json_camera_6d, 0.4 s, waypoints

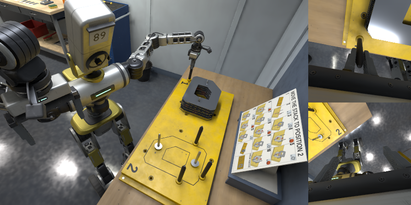R -238 57 423, -4 71 70, -73 45 -50, 110. L 267 -253 1207, -5 72 69, -45 60 -66, 18. Base. Camera 814, 4 -71 -70
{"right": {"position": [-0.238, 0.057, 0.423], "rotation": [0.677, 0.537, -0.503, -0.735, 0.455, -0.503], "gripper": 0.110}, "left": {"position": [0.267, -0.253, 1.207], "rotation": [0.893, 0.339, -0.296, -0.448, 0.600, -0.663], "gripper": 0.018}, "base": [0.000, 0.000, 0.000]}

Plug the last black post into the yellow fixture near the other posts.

{"right": {"position": [-0.239, 0.057, 0.423], "rotation": [0.677, 0.537, -0.504, -0.735, 0.455, -0.503], "gripper": 0.110}, "left": {"position": [0.190, -0.168, 1.112], "rotation": [0.893, 0.337, -0.297, -0.447, 0.610, -0.654], "gripper": 0.000}, "base": [0.000, 0.000, 0.000]}
